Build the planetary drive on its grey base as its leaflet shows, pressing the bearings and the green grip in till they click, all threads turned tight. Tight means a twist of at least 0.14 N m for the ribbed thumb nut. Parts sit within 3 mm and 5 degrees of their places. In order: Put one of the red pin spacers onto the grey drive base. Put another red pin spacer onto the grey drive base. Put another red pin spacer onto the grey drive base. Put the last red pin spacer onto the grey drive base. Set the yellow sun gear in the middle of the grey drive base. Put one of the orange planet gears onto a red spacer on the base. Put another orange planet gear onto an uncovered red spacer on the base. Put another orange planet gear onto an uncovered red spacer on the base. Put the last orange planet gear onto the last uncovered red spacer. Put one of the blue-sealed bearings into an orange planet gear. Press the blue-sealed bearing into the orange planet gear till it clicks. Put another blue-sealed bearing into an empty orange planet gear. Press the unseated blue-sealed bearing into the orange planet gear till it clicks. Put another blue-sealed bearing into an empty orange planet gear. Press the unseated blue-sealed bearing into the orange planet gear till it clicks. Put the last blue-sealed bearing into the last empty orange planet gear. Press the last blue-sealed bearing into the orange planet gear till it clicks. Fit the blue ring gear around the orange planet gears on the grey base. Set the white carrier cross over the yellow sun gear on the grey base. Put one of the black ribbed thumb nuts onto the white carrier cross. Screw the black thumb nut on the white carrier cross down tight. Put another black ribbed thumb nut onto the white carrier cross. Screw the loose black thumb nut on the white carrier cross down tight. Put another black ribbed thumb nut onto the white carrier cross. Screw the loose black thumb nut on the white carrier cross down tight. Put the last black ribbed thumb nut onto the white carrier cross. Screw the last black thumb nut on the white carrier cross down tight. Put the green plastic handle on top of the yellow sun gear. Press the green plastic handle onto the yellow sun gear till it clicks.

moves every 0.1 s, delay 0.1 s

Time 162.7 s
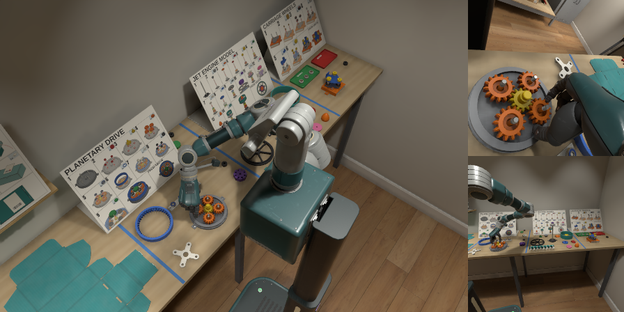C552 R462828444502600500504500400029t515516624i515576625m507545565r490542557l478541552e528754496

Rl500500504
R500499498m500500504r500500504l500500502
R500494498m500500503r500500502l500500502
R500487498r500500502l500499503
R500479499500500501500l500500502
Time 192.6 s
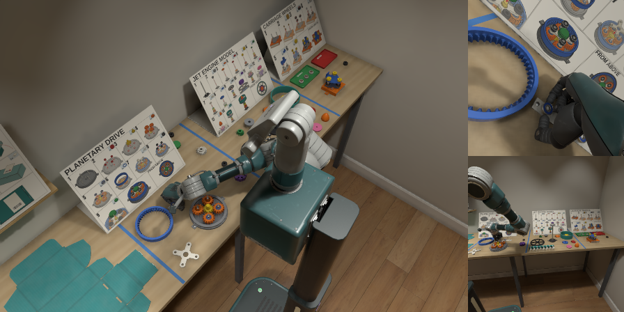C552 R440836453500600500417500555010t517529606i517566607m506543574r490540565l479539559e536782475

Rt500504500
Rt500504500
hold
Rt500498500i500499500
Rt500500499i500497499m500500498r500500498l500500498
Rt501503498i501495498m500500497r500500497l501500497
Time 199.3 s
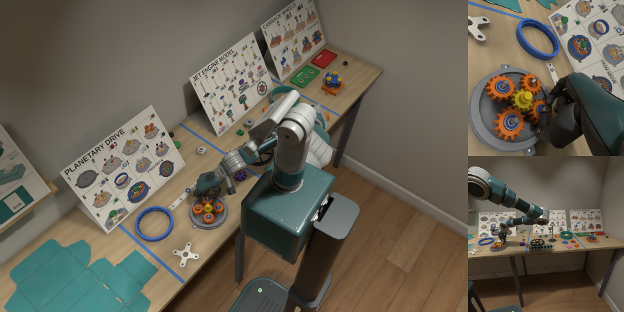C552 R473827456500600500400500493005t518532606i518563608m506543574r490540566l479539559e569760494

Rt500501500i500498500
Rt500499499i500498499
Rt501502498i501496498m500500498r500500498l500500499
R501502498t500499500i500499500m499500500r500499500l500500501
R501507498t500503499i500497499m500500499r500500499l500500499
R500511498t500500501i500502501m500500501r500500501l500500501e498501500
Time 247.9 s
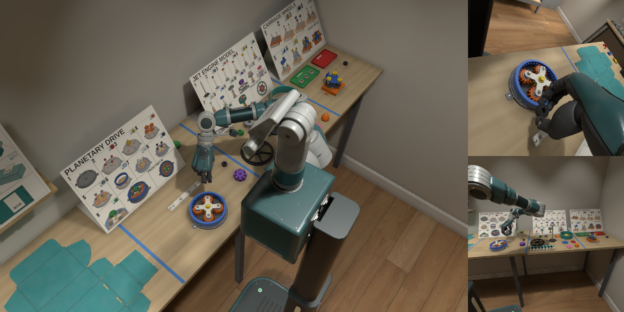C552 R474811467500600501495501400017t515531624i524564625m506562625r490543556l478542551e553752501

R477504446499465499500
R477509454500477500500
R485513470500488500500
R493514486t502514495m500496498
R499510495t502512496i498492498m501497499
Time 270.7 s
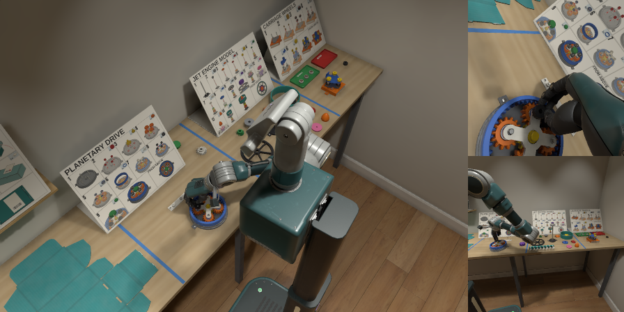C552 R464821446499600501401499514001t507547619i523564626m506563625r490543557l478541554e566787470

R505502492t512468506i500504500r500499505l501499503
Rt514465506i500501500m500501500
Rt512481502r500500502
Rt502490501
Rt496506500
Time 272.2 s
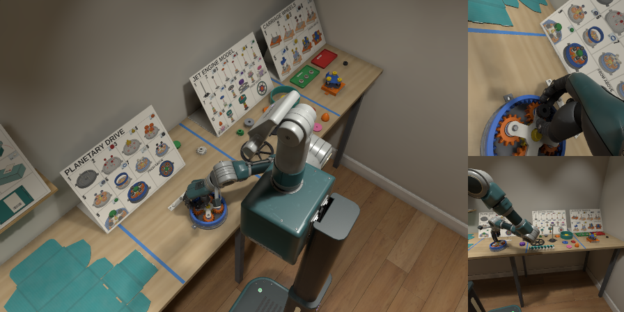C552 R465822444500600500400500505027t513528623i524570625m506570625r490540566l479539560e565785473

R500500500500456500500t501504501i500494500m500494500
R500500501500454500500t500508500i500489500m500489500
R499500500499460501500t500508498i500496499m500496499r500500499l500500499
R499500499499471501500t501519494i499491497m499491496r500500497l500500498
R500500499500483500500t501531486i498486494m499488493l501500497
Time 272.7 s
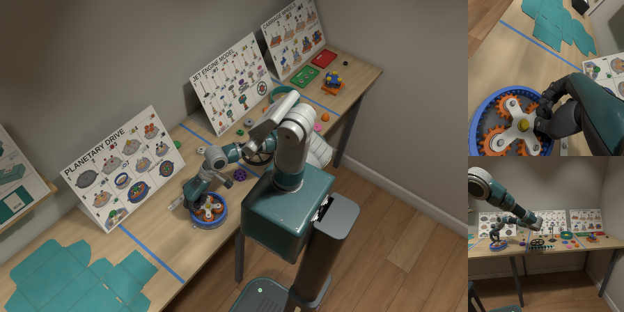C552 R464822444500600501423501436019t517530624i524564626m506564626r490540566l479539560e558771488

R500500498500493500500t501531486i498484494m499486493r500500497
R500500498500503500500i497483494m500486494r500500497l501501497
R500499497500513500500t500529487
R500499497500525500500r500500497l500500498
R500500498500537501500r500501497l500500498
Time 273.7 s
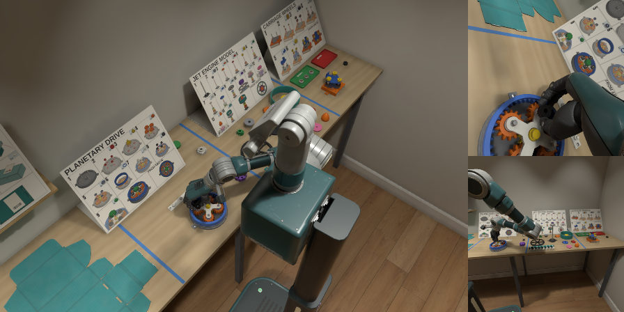C552 R465822444500600500400500498015t508534622i524561624m507565625r490541558l478540553e565783476

R500499502501507500500t516530487l500501499
Rm499483492r499501499l500501499
R500499502501501500500
Rt516531486r500501499
hold
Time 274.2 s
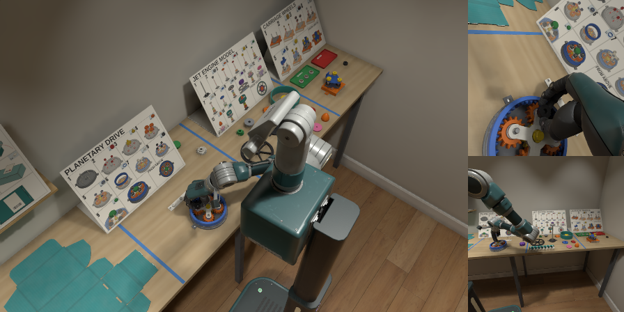C552 R465822444500600500401500513015t509533623i524562624m507564625r490542556l478542551e565786472

R500499501501504500500t517531486i497486495r500501500
R500499501501510500500
R500499501501513500500t518531485
R501499501501514499500
R501500498500511499500i497483494m499489495
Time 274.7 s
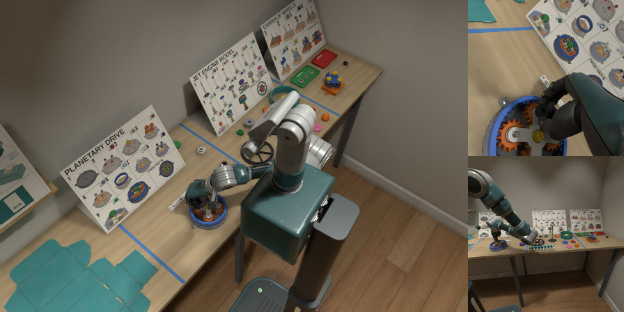C552 R465822445499600500403499524014t511533623i524563625m506561623r490543556l478542551e565788468

Ri497480492m499493497
Rt512530486i497479492m500501501
R498499494i497477491m500504503
hold
R498499494499502500500
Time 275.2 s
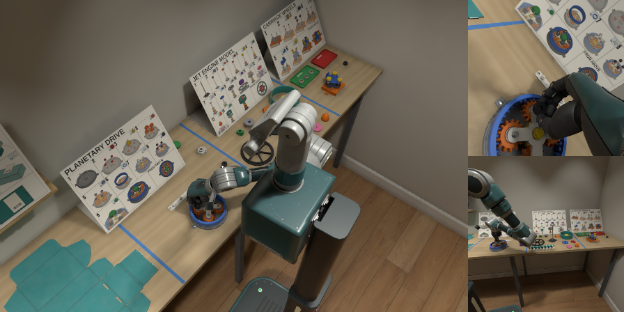C552 R466822446500600501406500535010t515535623i524566626m505554621r490543556l478542551e565790465

R498499493499506500500t512528486i496478491m500501500
R498499493500509501500t512527488
R497499493500510501500
R497499494500507500500
Rt515529486m500499500
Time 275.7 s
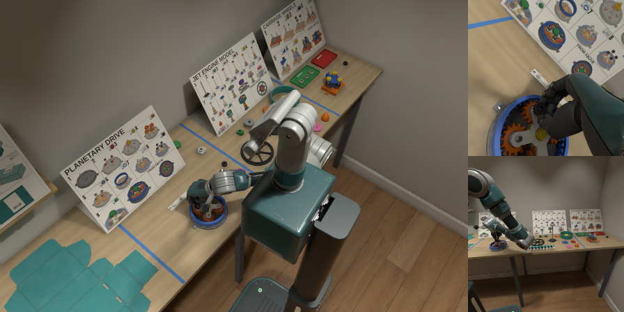C552 R466822445500600501412499548010t513535623i523565625m505556622r490543556l478542551e564793460

R498499494
Rt516530485
Rt515528486
Rt508514495i499490497
Rt500499500i500500501m500501500
Ri500501500
Rt501499500i500502500m500502500
R499500495499499500500t502499500i500502499m500503500
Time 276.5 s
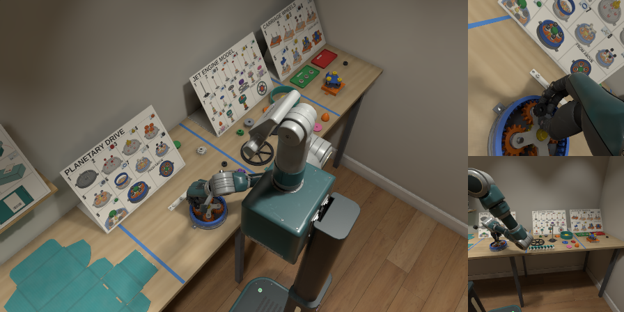C552 R465822445500600501413499549013t511533623i524566626m505556622r490543556l478542551e563793459

Rt503498500i500503500m500504500
Rt504491501i500506500m500511502r500499502l500499501
Rt505490501i500504500m501513502r500498506l501498505
Ri500501500m501513503r500498504l500498504
Rt501498500m501505501r500497504l501499506
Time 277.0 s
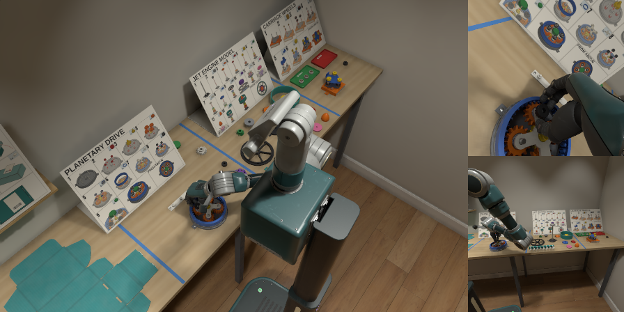C552 R465822444500600500413500549029t514525624i524572625m505567624r490542558l478541552e563794459

R500497499m500499501r500498504
R500494499i500499500m500497500l501499504
R500488498l500500502
R500483498t500499500i500502500m500501500r500501502l500500501
R504481507500498500500t500498500m500502500
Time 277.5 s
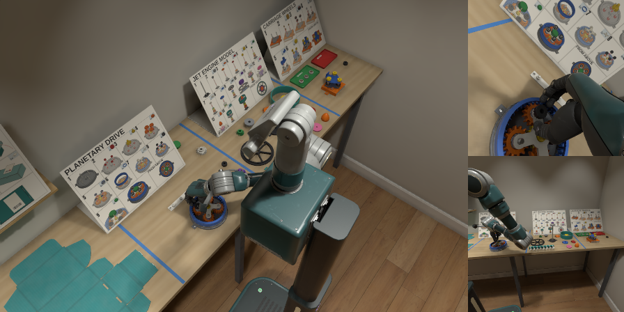C552 R465819444500600500412500548033t515523624i524570625m506571625r490539564l479539559e562793460

R509483521500494500500
R516488535500487500500e527471540
R521493546500478500500
R523496552500473500500
R523498553500472500500
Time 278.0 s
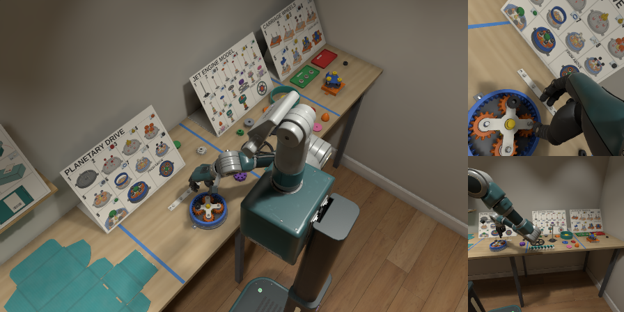C552 R470812455500600500406500535037t515521624i524573625m506572625r490540565l478539559e572782475

R522499551500472500500
R521500551499472500500
R521504550499474500500
R520508549500475501500
R518515543500477501500
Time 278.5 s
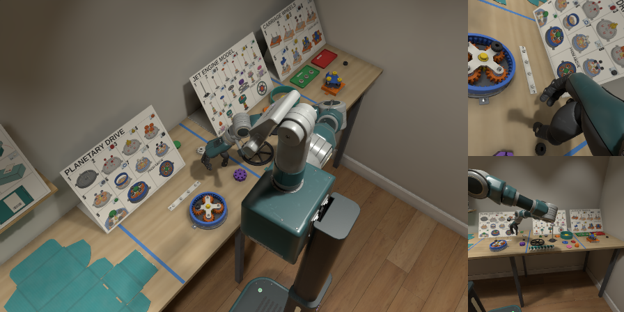C552 R483812487501600500402501480037t515521624i524573625m506572625r490540566l478539559e586751493

R514523531500484501500
R509528518500491500500
R504524506500496500500
R501516500
hold
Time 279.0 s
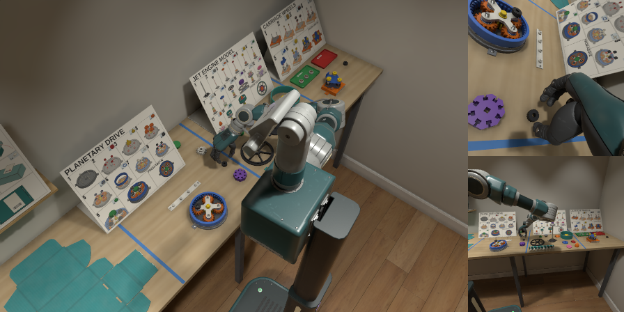C552 R489824502500600500410500456037t515521624i524573625m506572625r490540566l478539559e584753493

hold
hold
R501504499
R502509500
R502513500
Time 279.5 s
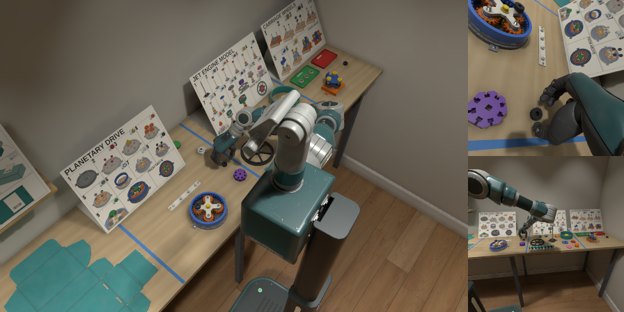C552 R490827502500600500410500456037t515521624i524573625m506572625r490540566l478539559e584754493

R501514499
R501512499
R500508498
R500503499
hold
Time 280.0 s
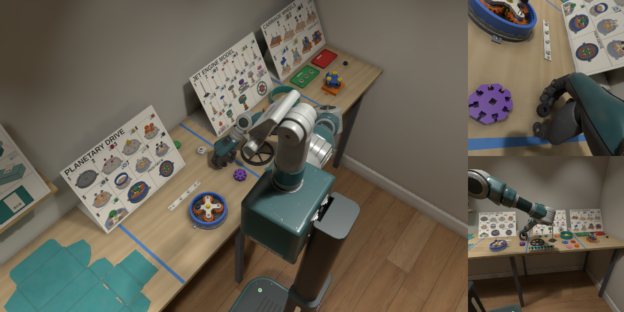C552 R490833503500600500410500456037t515521624i524572625m506572625r490540566l478539559e583758491

Rt500502500i500498500m500498500
Rt500508500i500492500m500492500
Rt500511500i500488500m500489500
Rt500508500i500493500m500496500
Rt500506499i500497499m500498499
Rt501512497i499496498m500495498r500500497l501500497
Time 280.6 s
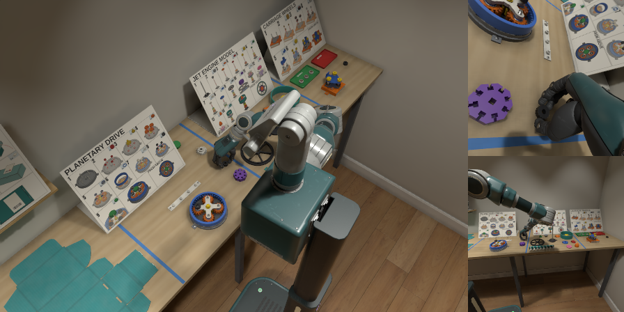C552 R490833503500600500410500456021t515528624i524564626m506564625r490540566l478539559e583758491

Rt501516495i499493497m500492497
Rr500500497
R500500498i499492498r500500497l501500498
Rl501500498
Rr500500497l500500498
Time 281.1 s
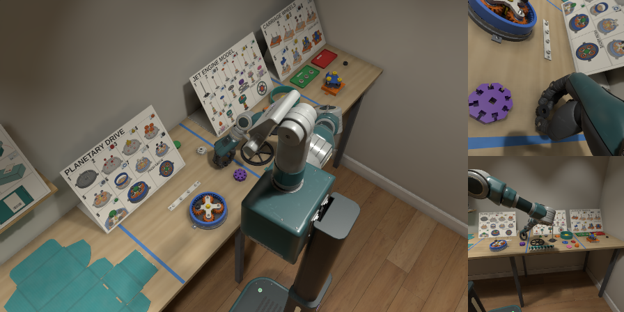C552 R490833503500600500410500456018t516531623i524564624m506563624r490540562l479539556e583758491

R500499498r500500497l500500498
R500495498
R500488499r500501498l500501498
R500479499
R500472498500499500500
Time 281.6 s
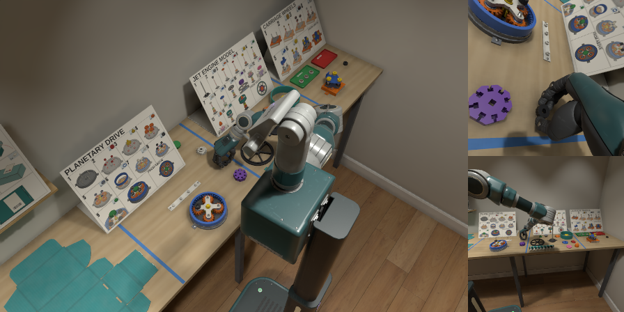C552 R490831503500600500410500456017t516531623i524563625m506563624r490540558l479540553e583756492

R499467492500495500500r499501499l500501499e503483507
R497466483500488500500e499486507
R493471470500476500500e489499505
R490478457500465500500r500501499l500501499e477512504
R488486450500459500500e468520502
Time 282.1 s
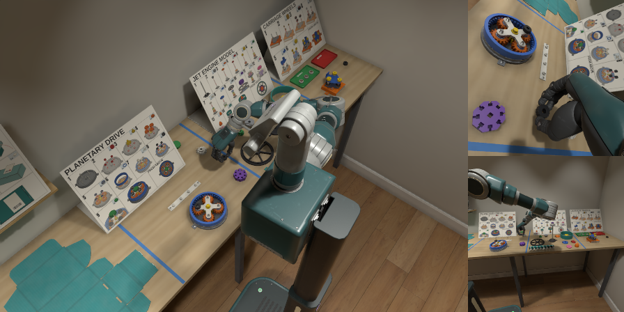C552 R489815496500600500420500440017t516531623i524563625m506563624r490541557l478541552e583750495

R488492449500457500500e461523500
R488497448500457500500e456523498
R489499448500458500500
R489500448500458499500
R488500448500458499500
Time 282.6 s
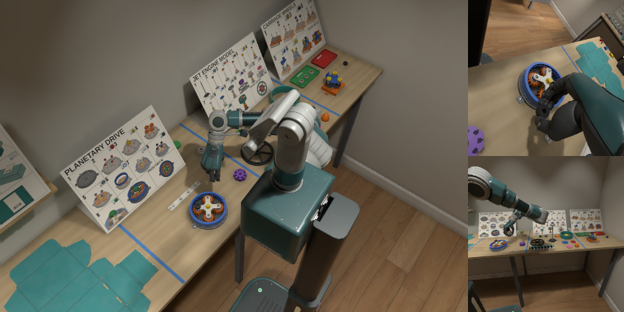C552 R482811469499600501486501401017t516531623i524563625m506563624r490542556l478542551e562762495

R488501448500458500500
R489503448499460500500e445508487
R490506453500469500500e451502489
R491509460500479500500e463503487
R495512474500489500500
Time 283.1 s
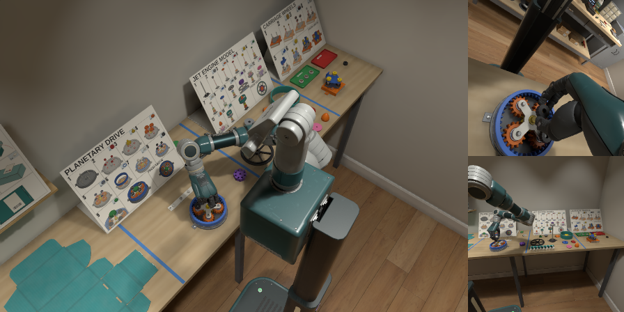C552 R476812445500600500552500414017t516531623i524563625m506563624r490542556l478542551e533768488

R498513487
R500508495
hold
hold
R501502498498500500500
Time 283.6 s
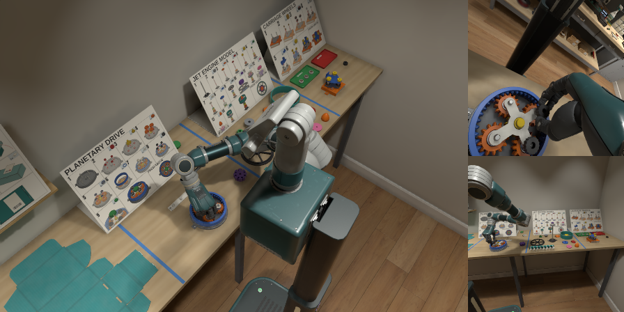C552 R474817435500600501563501423017t516531623i524563625m506563624r490542556l478542551e528770485

R503504499496500501500
R503503499
hold
hold
hold
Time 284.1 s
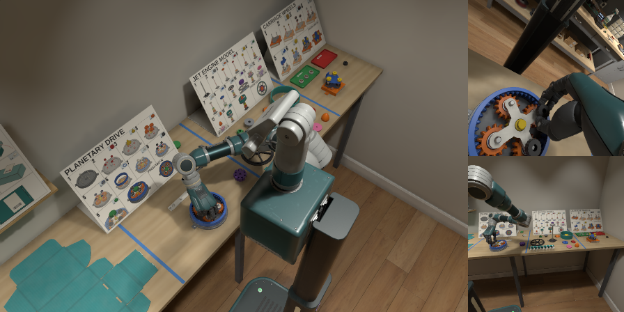C552 R475819435499600497563498423017t516531623i524563625m506563624r490542556l478542551e530771485

R500502499
R500504499
R500504498
R500503498
R500502499
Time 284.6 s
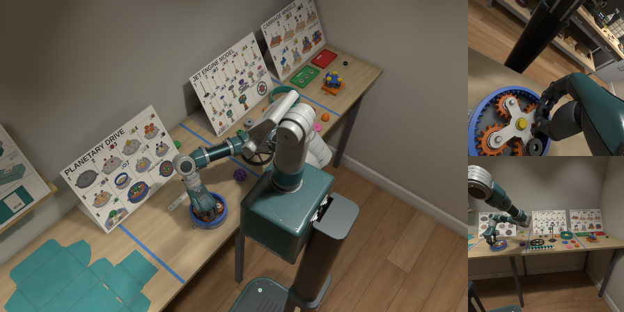C552 R474820435499600497563498423017t516531623i524563625m506563624r490542556l478542551e530771485

hold
hold
Rm500492497r500501500
hold
hold
R500500500
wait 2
R501500499500509500500t501520493i498488496m499489495
R501500499500520500500t502523492i498487496m499487494
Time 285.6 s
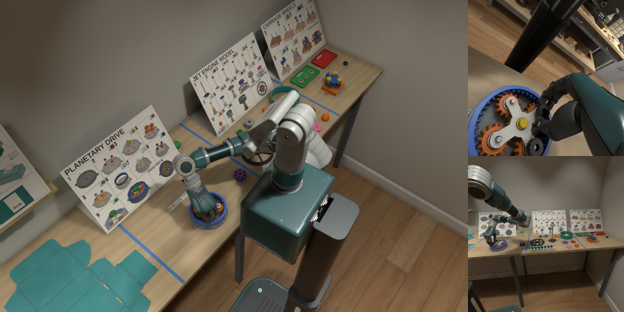C552 R474820435499600497563498423017t516531623i524564625m507563625r490543556l478542551e530772484

R502500499500533500500t502524491i498486496m499486494
R502500498500544500500
R502500498500549500500t503524491
R502500498500550500500
R502500497500551500500
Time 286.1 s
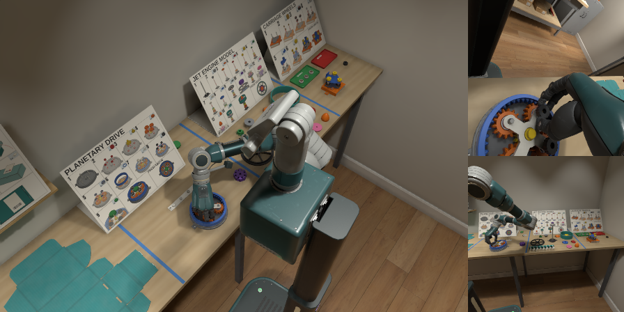C552 R475821435497600498514498401016t514531623i525562625m506562624r490543556l478542551e547773487

R502500497500551500500
R502500497500551500500
R502500496500550500500t506525490
R502500496500550500500e532523467
R501500496500549500500t504519494i497491497m500490496e526531455
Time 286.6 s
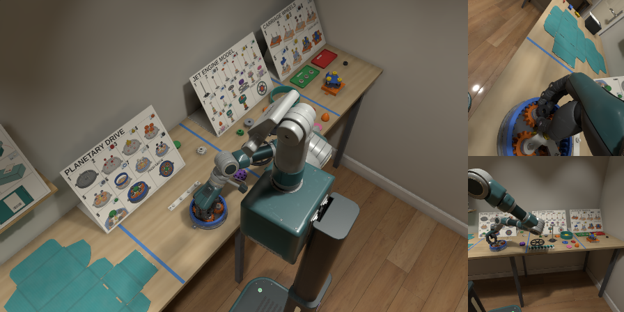C552 R475821435497600501429499430016t514531623i525562625m506562625r490543556l478542551e569776482

R501500496501539500500t501506499i499497499m500497499
R501499497501525500500t499500500i500501500m500501500
R501500497501506500500t500499500i501501500
R501500498500488500500t500499500i500501500m500501500
R501500499500470500500t501498500i500502500m500501500
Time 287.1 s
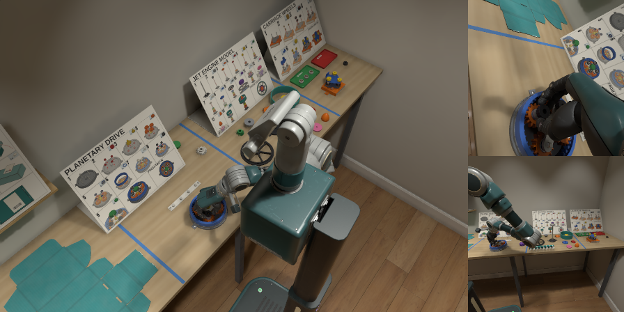C552 R475820435498600503401498487020t513529624i525564625m506565625r490543556l478542551e576787466

R500500499500459500500t501494500i500506500m500505500r500499501l500499501
R500500500500454500500t501495500i500506500m500506499r500497503l500500503
R500500500500453500500t501496500i499504500r500498506l500499504e472478530
R500500500499452500500m500501500r500499504l501498506
R499499499499454500500r500500503
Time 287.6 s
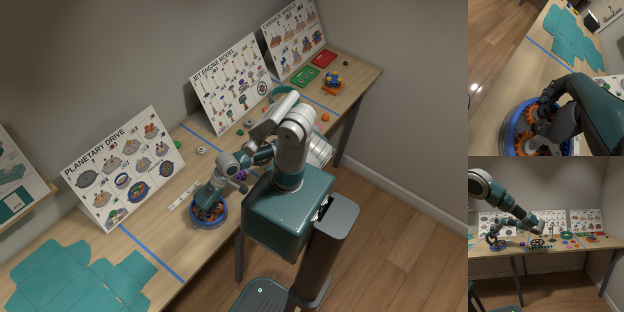C552 R475821435497600502433499425031t514524624i525570625m506571625r490540559l478542553e566774485

R499498499499464500500r500500502l500499502
R500499499500475500500r500500502l500500502
R501500499500487500500r500500502
Rr500500502
Rr500500502
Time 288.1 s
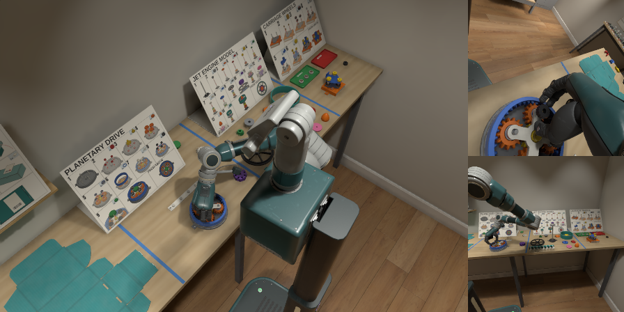C552 R475820436496600499483498401032t514523624i524570625m506570625r490540563l478540558e553772488

Rr500500502l501499501
R499500498
R498499494501500498500
R498497490502500497500
R502498487502500497500
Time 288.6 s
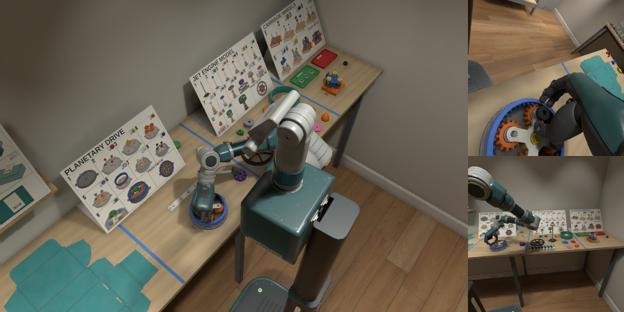C552 R475820434498600499485499401032t514523624i524570625m506570625r490540566l479539560e551772488

R508499484t501500500
R507500479t501504500
R502500474t503509500
R491499475t501514499
R481499481t497516499
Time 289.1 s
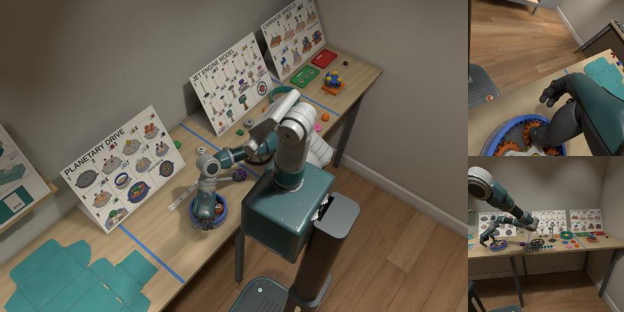C552 R477820427501600501484501401043t518512625i524570625m506570625r490540566l479539560e549774486

R477500498t495511498
R483501513t498500500
R495500522t499496500
R506500522
R514500515
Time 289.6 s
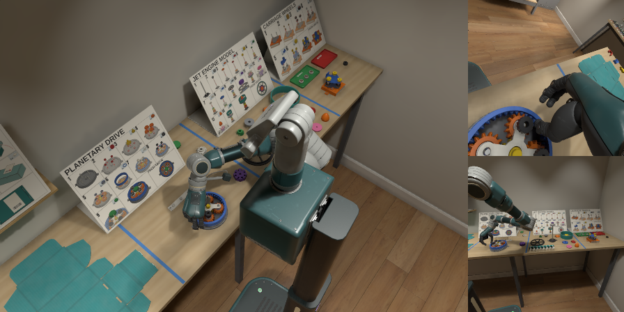C552 R469820429500600500485500401030t515525624i524570625m506570625r490540566l479539560e542775485

R517500506
R518500496t503498501
R516500488t506500501
R509500479t507503500
R500500474t506508499
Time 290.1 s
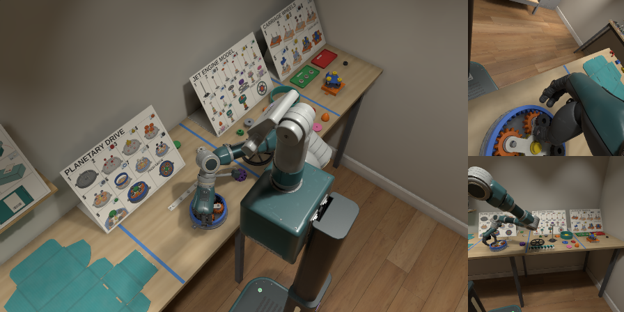C552 R476820432500600501485501401039t512516625i524570625m506570625r490540566l479539560e550773487

R489500475t503511499
R480499482t498512499
R479499498t496507499
R484500512t497501500
R495500521t497497500
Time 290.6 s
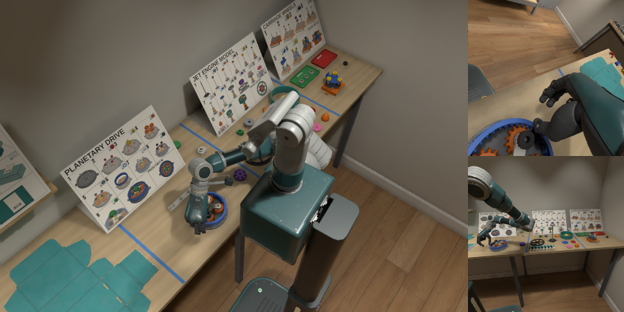C552 R470820423501600501485501401029t518527624i524570625m506570625r490540566l479539560e542776483

R505500522
R513500515
R517500506
R518500496t502499500
R516500488t505500500
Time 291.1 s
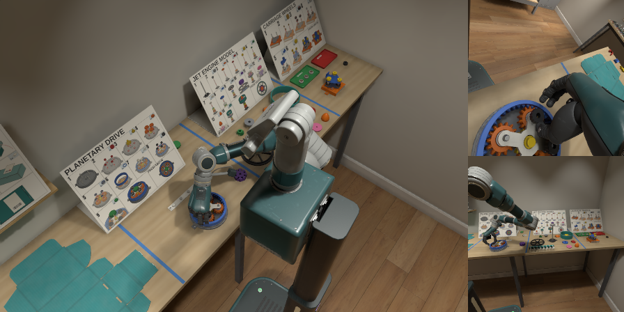C552 R473820433500600501485501401034t511522624i524570625m506570625r490540566l479539560e548773487

R509500479t506503500
R500500474t506508500
R489499475t503511499
R480499482t498512499
R478500497t496508499
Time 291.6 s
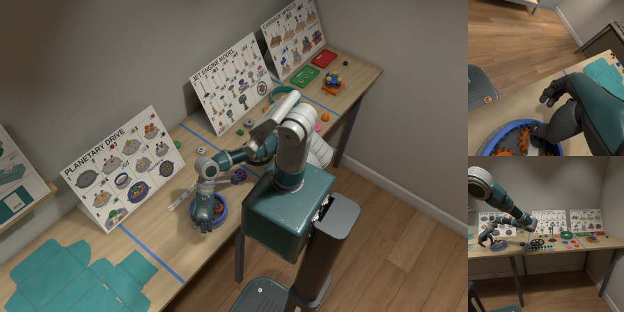C552 R474820424500600501484501401032t519523624i524570625m506570625r490540566l479539560e547776485

R484500511t497501500
R495499521t498498500
R505500522t498496500
R513500515
R517500506
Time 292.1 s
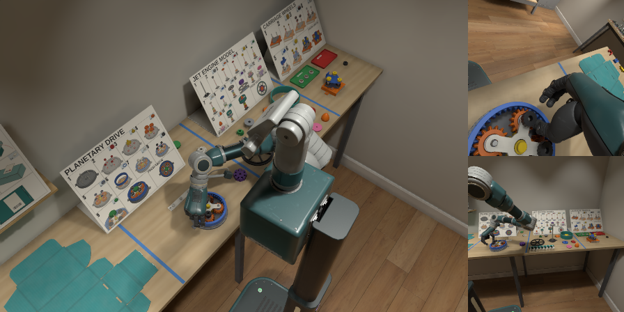C552 R469820431500600500485500401030t515525624i524570625m506570625r490540566l479539560e544774486

R518500497t503498501
R516500489t505500501
R509500479t506503500
R500500474t506507500
R489500474t503511499
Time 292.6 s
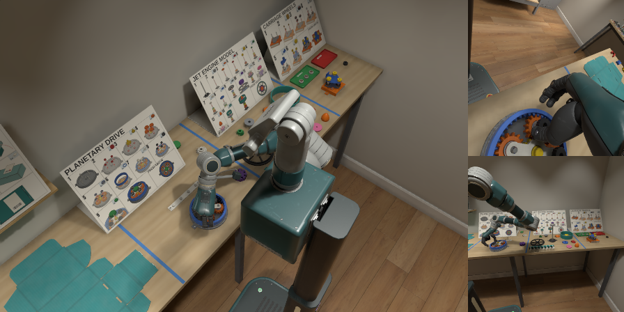C552 R477820429500600501484501401042t517514625i524570625m506570625r490540566l479539560e550774487

R480500481t498513499
R478499497t494509499
R484500512t497501500
R495500520t498498500
R505499521t499497500
